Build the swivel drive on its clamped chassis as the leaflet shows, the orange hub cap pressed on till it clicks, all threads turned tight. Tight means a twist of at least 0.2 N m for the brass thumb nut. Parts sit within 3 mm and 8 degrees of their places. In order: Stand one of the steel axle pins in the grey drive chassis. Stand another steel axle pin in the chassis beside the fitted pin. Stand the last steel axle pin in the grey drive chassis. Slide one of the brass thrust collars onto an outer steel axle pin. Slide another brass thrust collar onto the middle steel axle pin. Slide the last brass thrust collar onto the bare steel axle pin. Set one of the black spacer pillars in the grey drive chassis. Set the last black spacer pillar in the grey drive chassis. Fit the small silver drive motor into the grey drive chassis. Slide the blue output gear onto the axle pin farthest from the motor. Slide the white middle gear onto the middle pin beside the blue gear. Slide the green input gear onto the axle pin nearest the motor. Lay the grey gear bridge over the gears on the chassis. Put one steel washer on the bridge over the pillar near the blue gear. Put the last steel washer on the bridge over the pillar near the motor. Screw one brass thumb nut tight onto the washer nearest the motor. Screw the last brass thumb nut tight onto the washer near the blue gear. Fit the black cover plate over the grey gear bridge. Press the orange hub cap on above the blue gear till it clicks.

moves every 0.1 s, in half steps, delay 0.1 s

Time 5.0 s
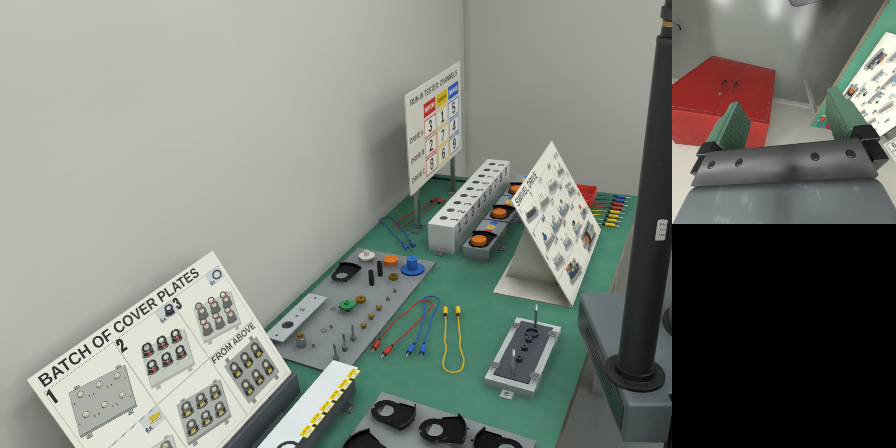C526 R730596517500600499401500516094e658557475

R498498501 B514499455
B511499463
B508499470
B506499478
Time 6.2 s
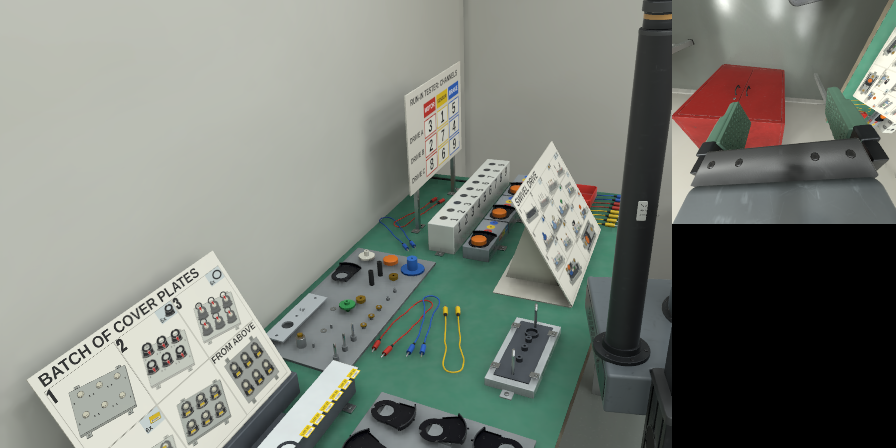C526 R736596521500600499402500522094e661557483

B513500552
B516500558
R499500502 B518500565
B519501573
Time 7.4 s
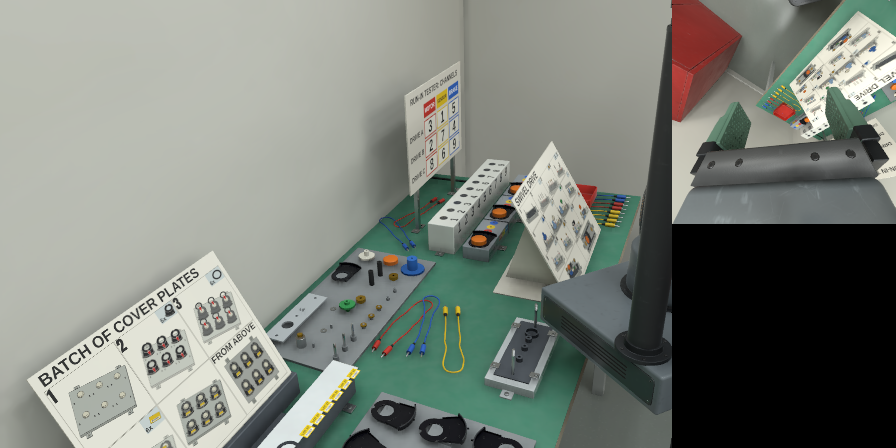C526 R684596586500600499408500460094e646557511

B524503590
B524503588
B523502583
B522502579
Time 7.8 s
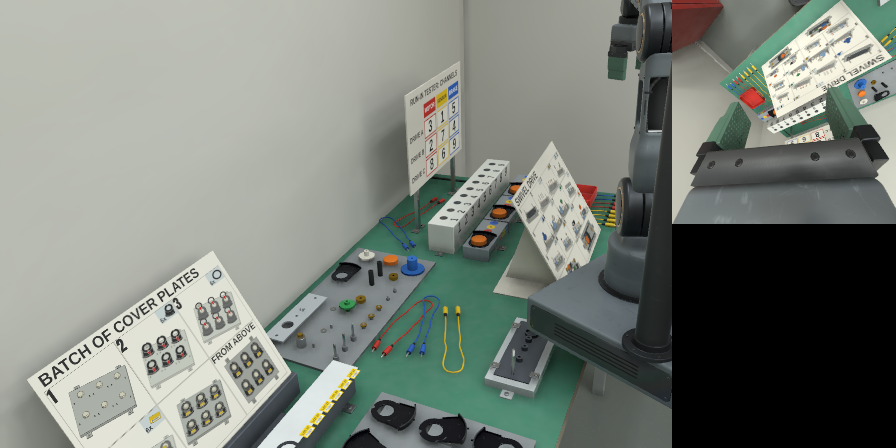C526 R654596600500600499421500439094e636557518

B521502576
B519502571
B518502565
B516502557
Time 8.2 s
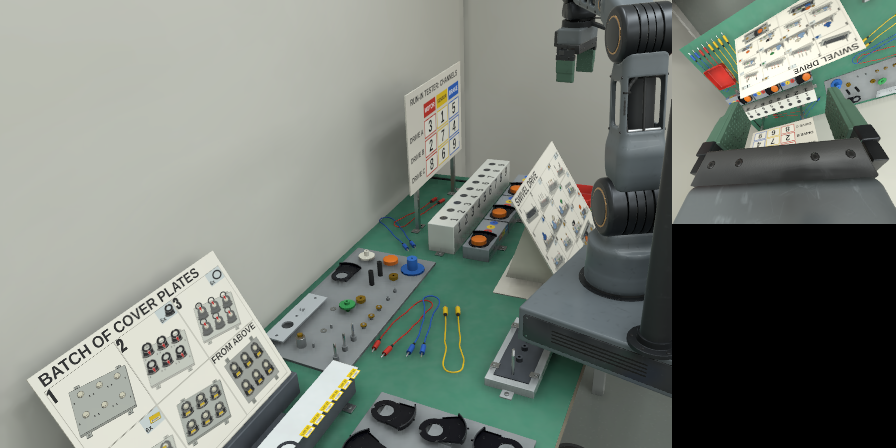C526 R627596606501600500435500424094e626557522

B515502551
R501500501 B512501543
R503500500 B510501536
B508501529
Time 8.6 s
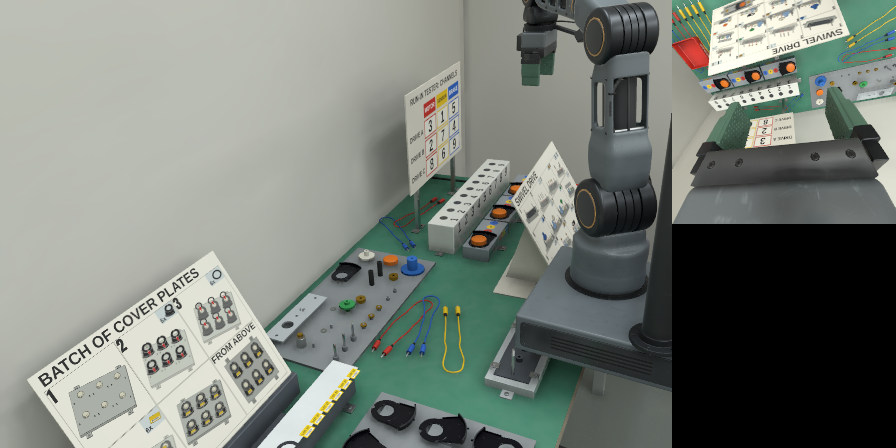C526 R609596607501600500446500416094e619557524

B506501522
B504501513
R503500500 B502501506
hold
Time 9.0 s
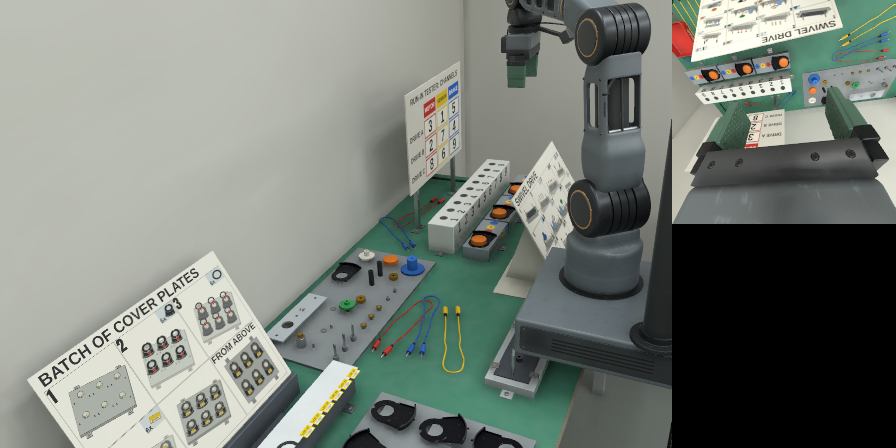C526 R603596607501600500450500413094e617557524

hold
hold
B500500500
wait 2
R490510493500500500460
R476520485500500500460
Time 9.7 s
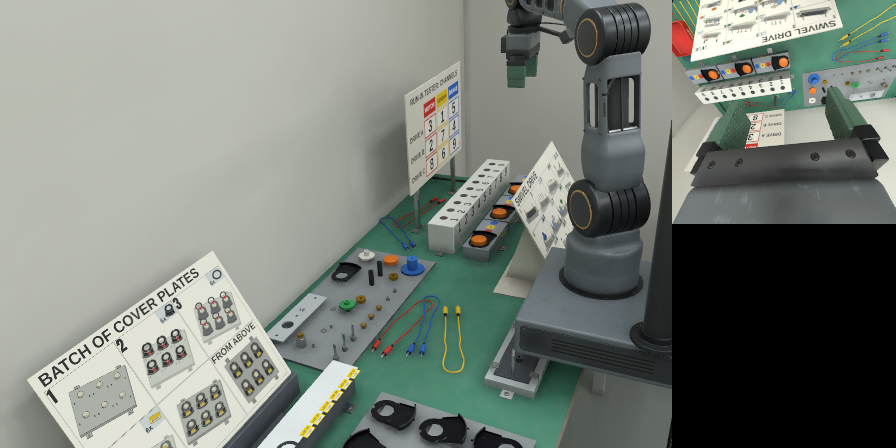C526 R602597606501600500450500413094e617557524

R459534476500500500460
R446546468
R436556461500500500460
R426564455500500500460
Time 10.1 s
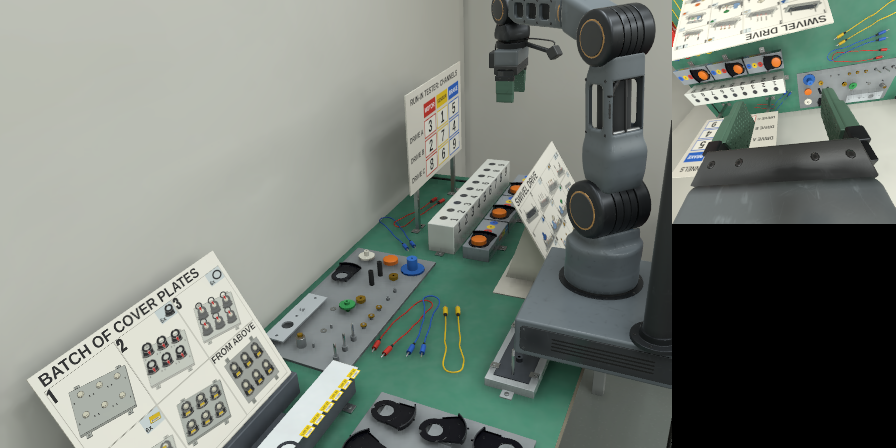C526 R591606600501600500450500413075e617557520

R425566454500500500460
R425566454498500501460
R422566453500500503464
R422566453
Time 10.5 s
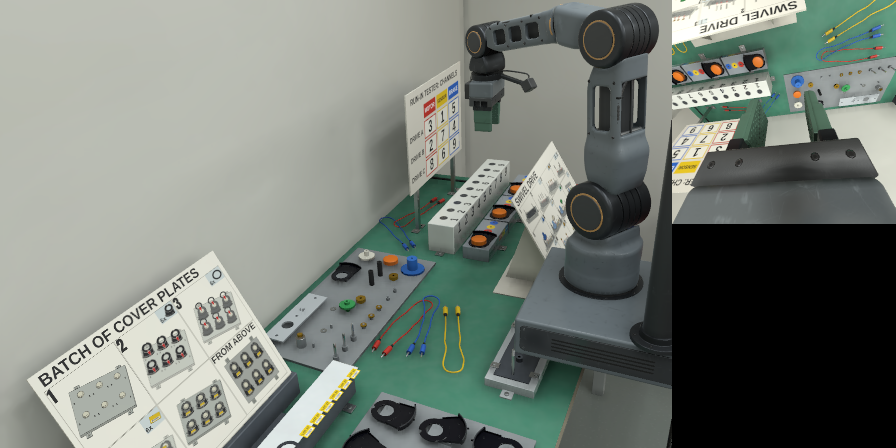C526 R575620590501600500450500413039e617557518

R422568453
R424568455
R422568453498502501500
R422566453
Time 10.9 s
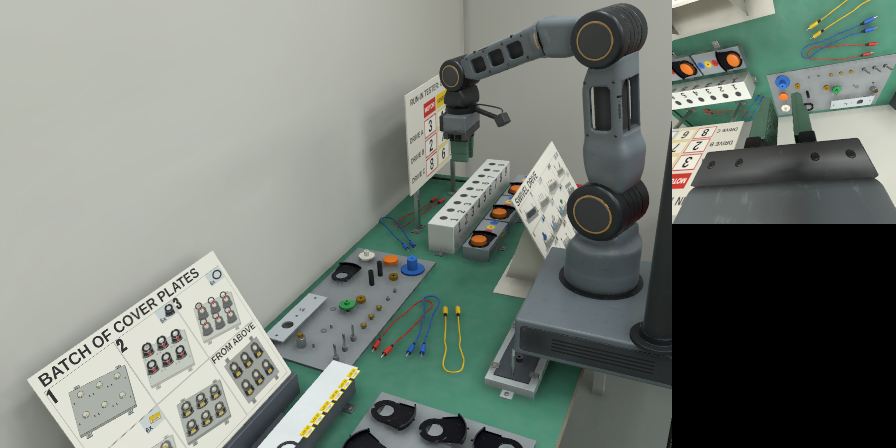C526 R559635581501600500450500414021e612557522

R422566453
R422568453
R422568453500500500500
R421568454
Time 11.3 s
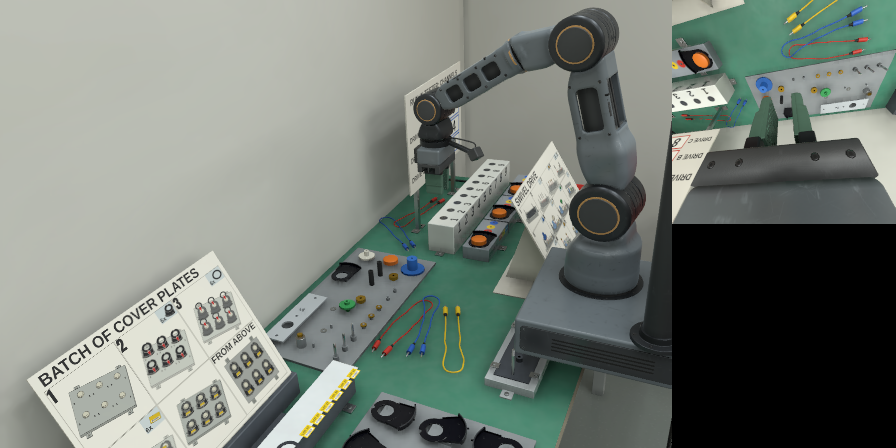C526 R542649571501600500449501414021e602559527

R422568456
R422568453
R421568454
R421568454
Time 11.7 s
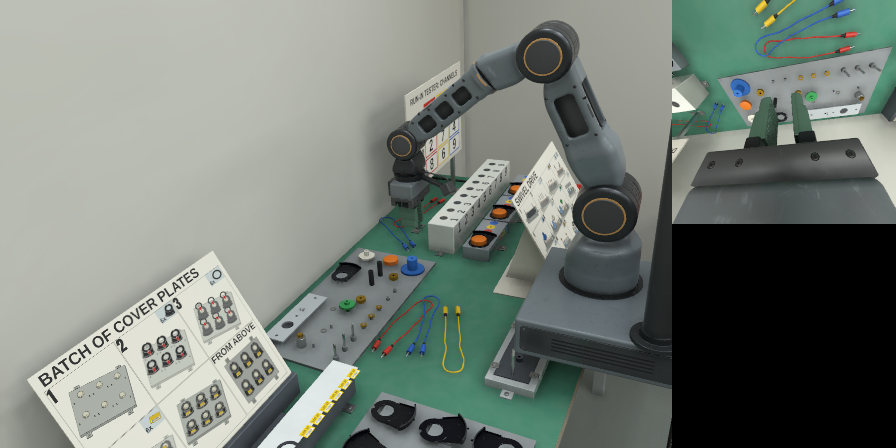C526 R526663561501600500450501414021e587565530

R421568454
R422568453
R422568453
R421568454
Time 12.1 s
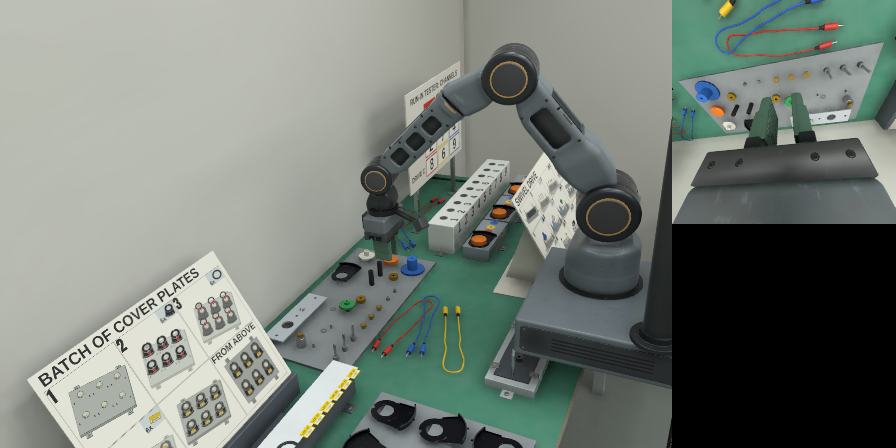C526 R509677552501600500450501414021e571574530

R422568456
R426566458
R434562462
R444558469
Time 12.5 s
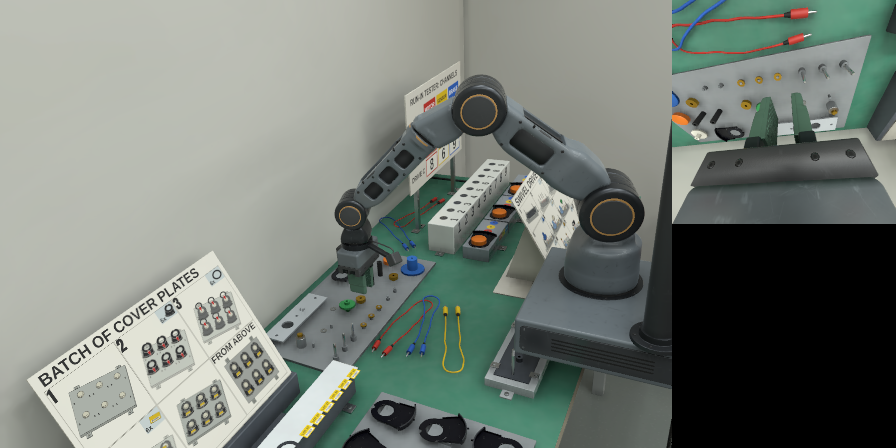C526 R494691543501600500450501414021e557587528

R462556479
R477550490
R489540496
R494530499
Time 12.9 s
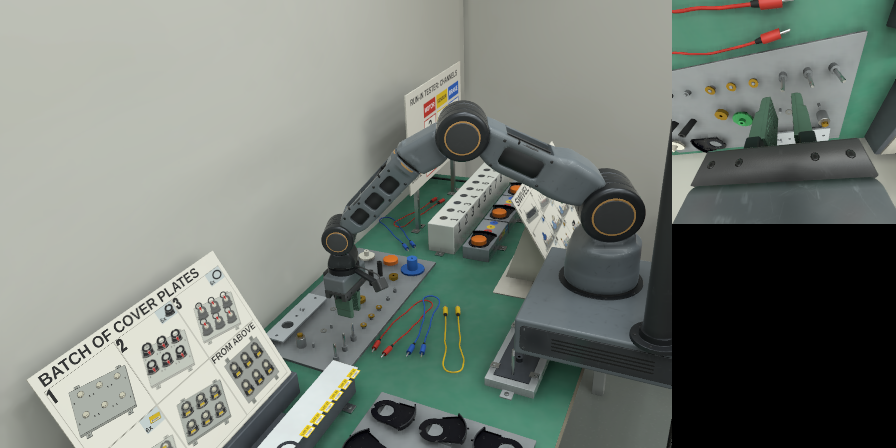C526 R488702540501600500450501414021e551597527

R498516501
R500504500
hold
R500500500
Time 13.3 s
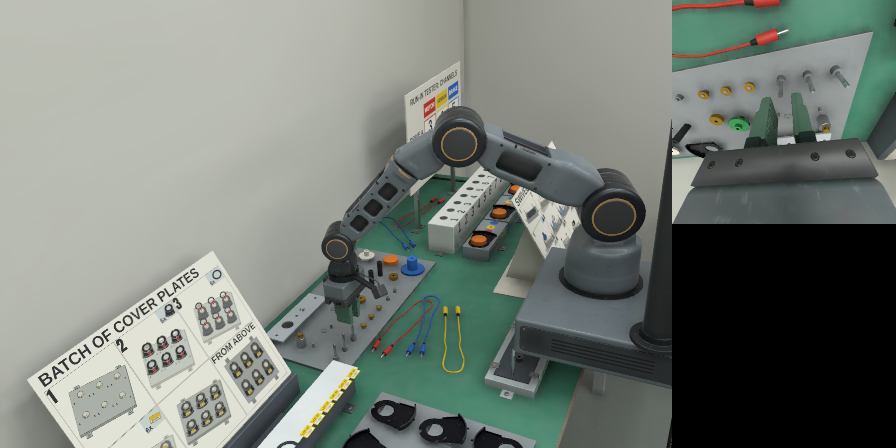C526 R488704539501600500450500414021e550598527

R501500502500502500500
R501500502
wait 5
R497506502
R495512506
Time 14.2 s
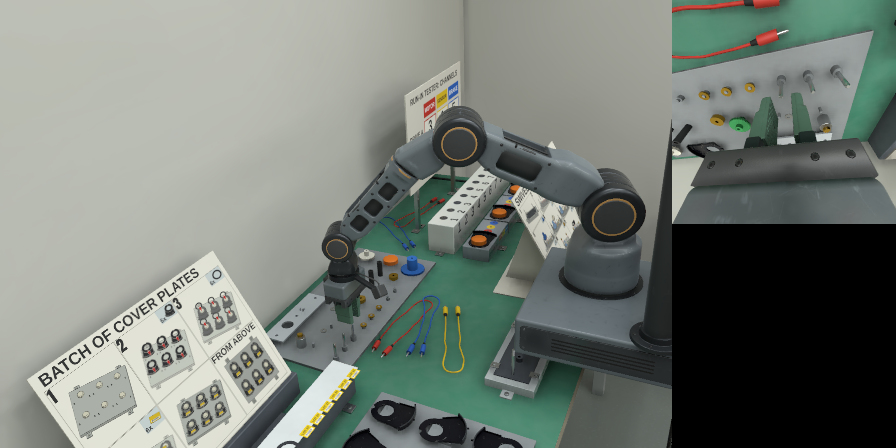C526 R488704540501600500449500414021e550598527

R496514508500498500500
R496514508
R498520504
R498528501
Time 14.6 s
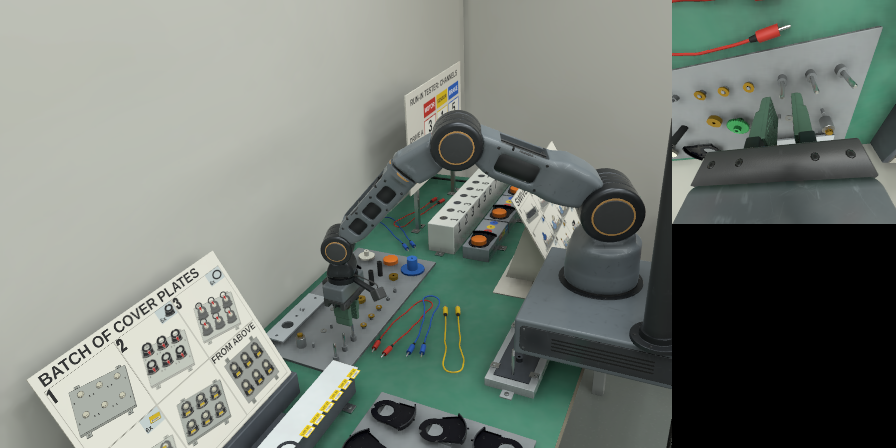C526 R487707541501600500450500414021e549601528

R500526500
R500522500
R500512500
hold
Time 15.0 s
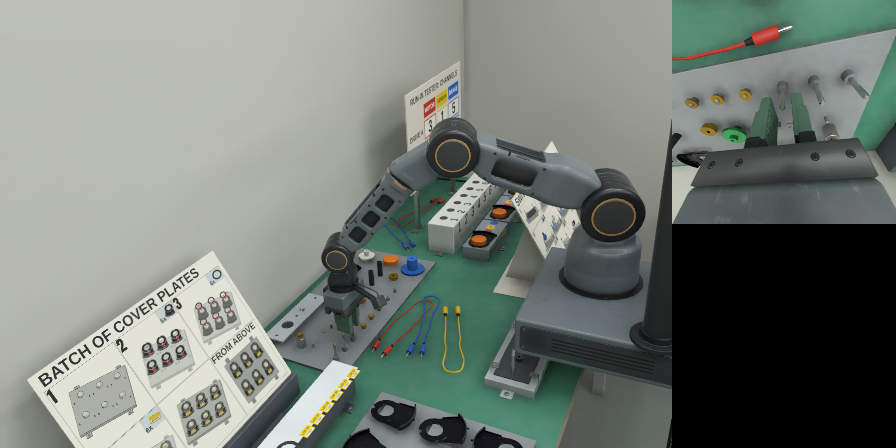C526 R487712541501600500450500414021e547604528

hold
R502500499500500500479
hold
R500500500
hold
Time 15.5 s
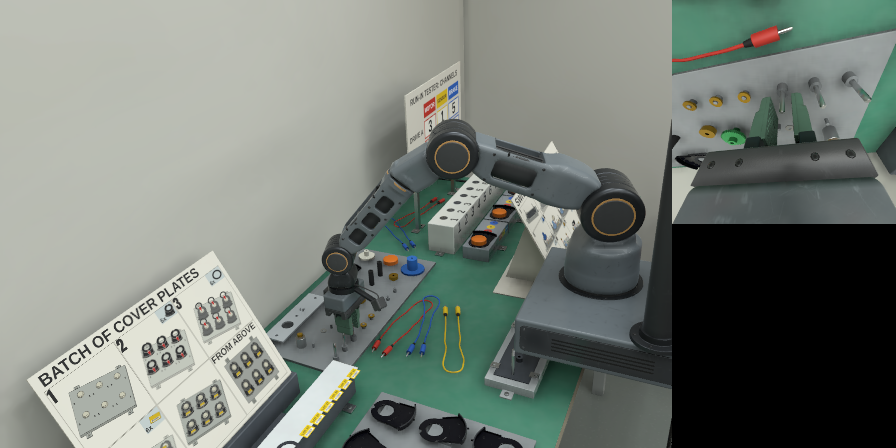C526 R487712541501600500450500414014e547604528

hold
hold
hold
hold
R500486500
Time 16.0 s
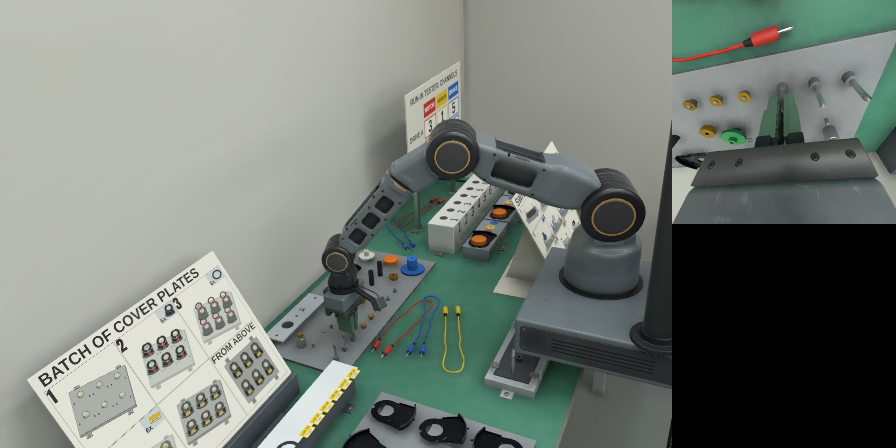C526 R487712541501600500450500414005e547604528

R500470500
R500446500
R507430500
R533426498
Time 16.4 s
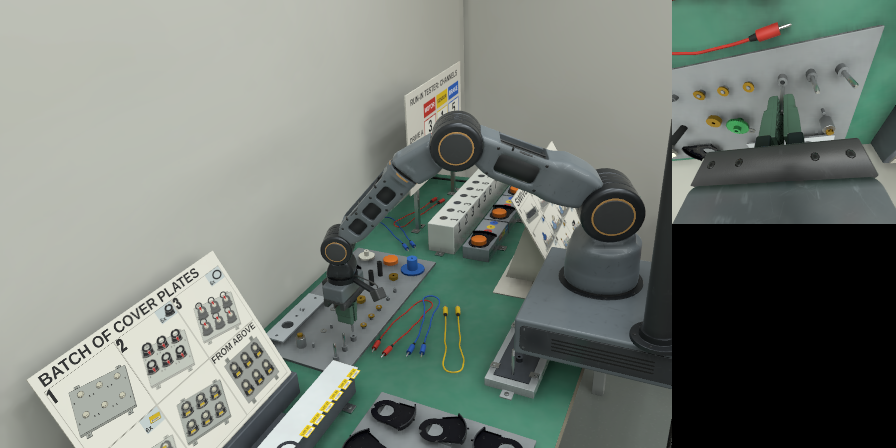C526 R488702541500600500450500414005e551597528

R563436498
R589460496500498500500
R602486493
R610500493
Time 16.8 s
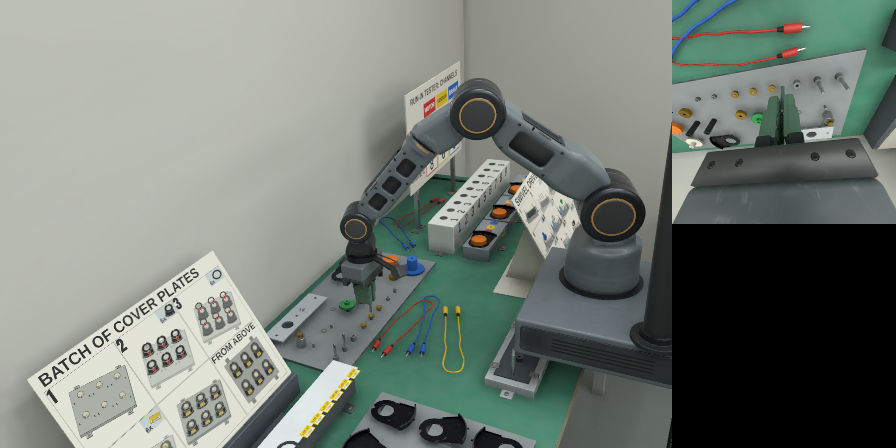C526 R505693540500600500450500413005e562582527

R611504494
R612504493
R610502493
R607502492
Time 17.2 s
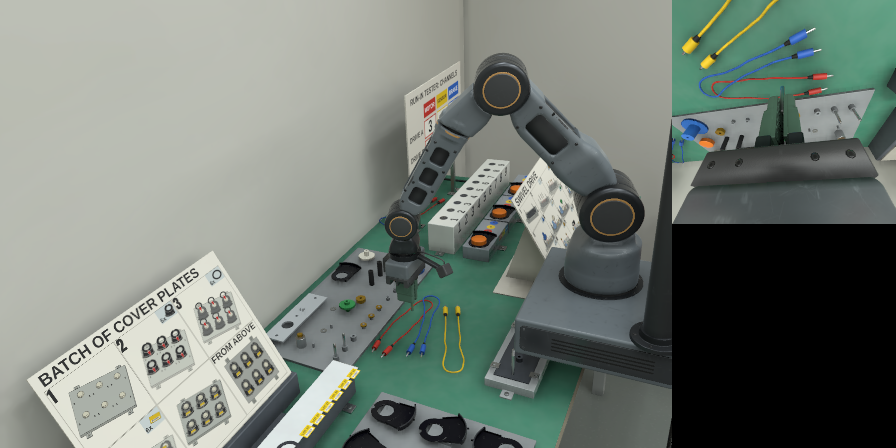C526 R528694538500600500450500413005e572573526

R602502493499498498500
R591502494
R576504495
R562510496
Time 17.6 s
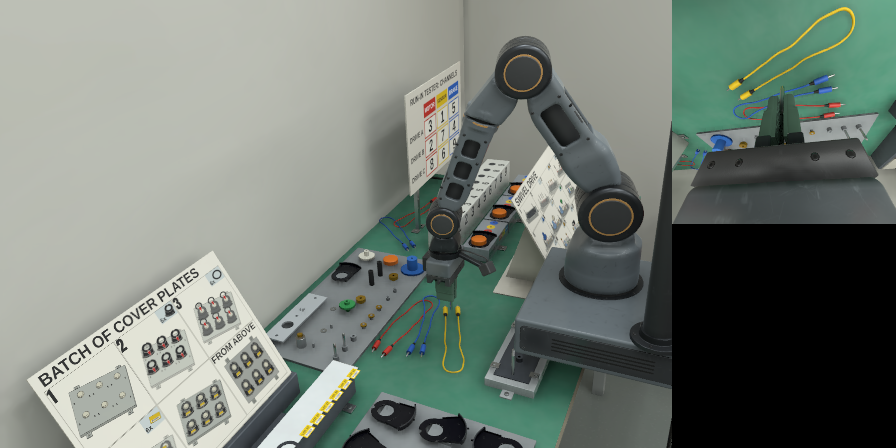C526 R548694536500600500451500413005e581567526

R546514498
R526518498
R510520500
R503514500
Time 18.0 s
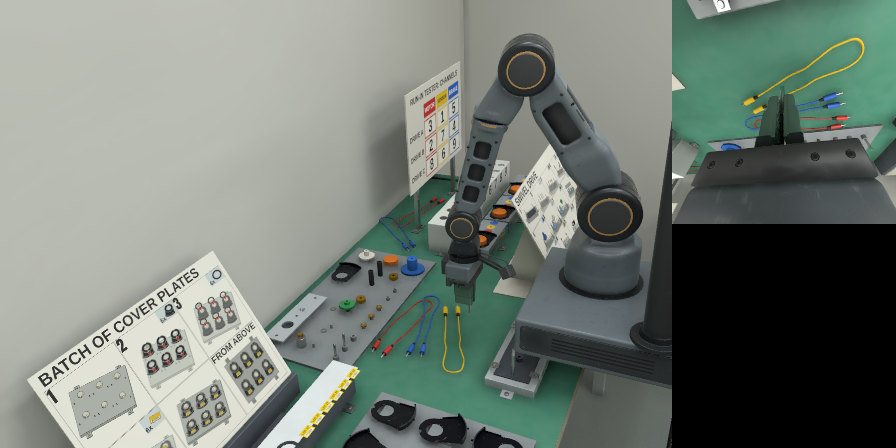C526 R554698535500600499451500413005e580568527

hold
R500500500
hold
B499500500
B491500499
